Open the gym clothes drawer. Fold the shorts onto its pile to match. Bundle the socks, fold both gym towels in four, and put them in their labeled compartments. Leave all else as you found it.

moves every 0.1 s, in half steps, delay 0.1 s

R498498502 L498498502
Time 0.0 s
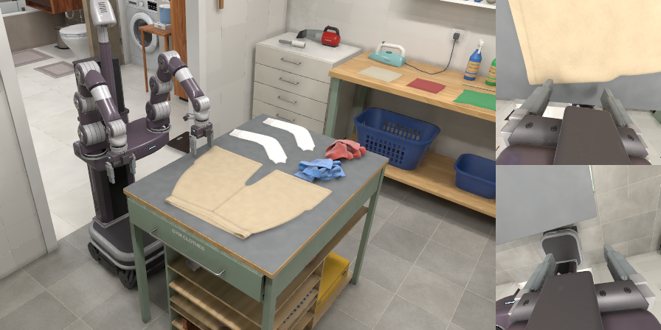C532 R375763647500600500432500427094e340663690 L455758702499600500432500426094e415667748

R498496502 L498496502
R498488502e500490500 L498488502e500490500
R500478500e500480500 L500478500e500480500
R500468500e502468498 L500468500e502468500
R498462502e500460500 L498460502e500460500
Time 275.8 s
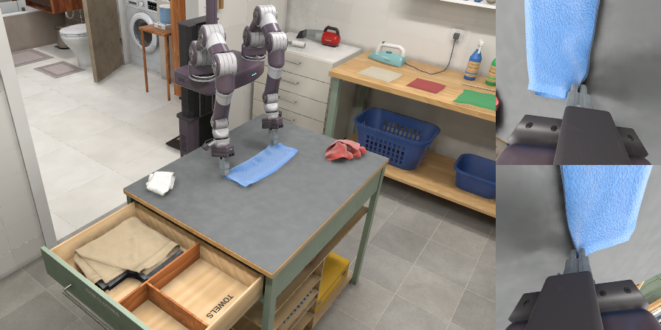C532 R484763656513594468576470443005e482640664 L542762728513594468424530557005e536639743

R498498504500500500516 L496502504500500502516
R496498504 L496502504
R494500505500500500513 L494500505500500500514
R493500507 L495498507
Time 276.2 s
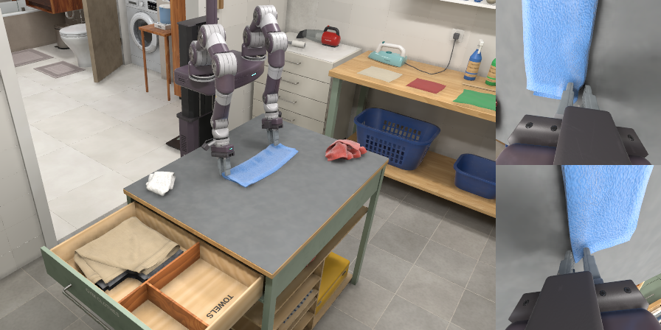C532 R484763656513594468576470443021e481640664 L542763729512594468424529557021e536639743

R493496509500500500505 L495496507500500500504
R493490509502500502500 L493492509502500502500
R491482509506500503500 L491482513506500503503
R491466509509500505500 L491468513508500503500
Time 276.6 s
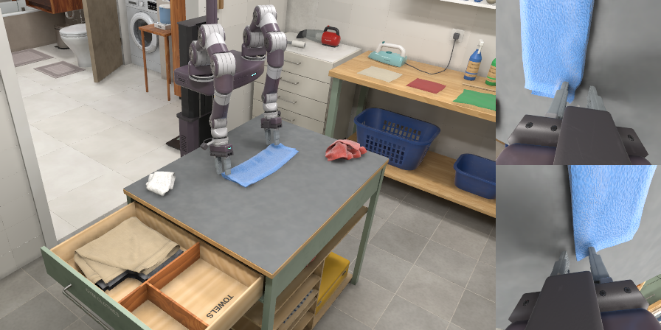C532 R482762657512594469576471442039e480640664 L540762730512594469423528558039e535639743

R489454509509500505505 L493456513508500503503
R491450509508502503500 L495452511509500505500
R495454509510506503503 L497452510511496505500
R501458508512518503500 L501458510511486505500
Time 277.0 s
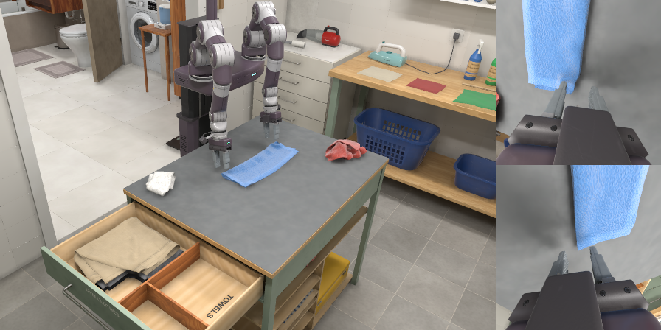C532 R480754659509596475577477440044e479630664 L539754732509596475423523559045e535629744

R509462507512530501500 L505462510511478507505
R517464508512534501500 L511464513511474507500
R521466510512534501504 L515464515511474507500
R527466511514536501500 L517464514511474507500
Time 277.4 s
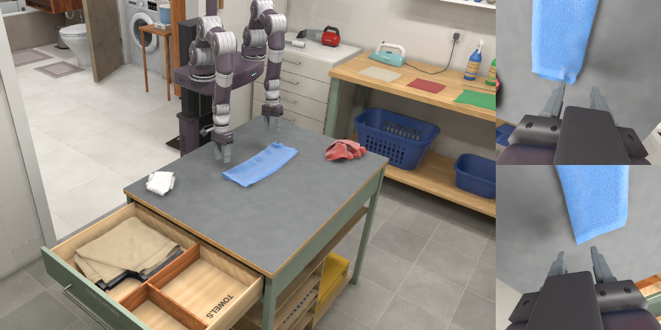C532 R482746660505598482565483426047e481620668 L540746734507598483414515549050e535620746

R532466515514536501500 L518466516511474507504
R534470517512536501500 L520466518511472507500
R536474517512536499505 L522468518511472507500
R536482519512534499500 L524470516511474507500
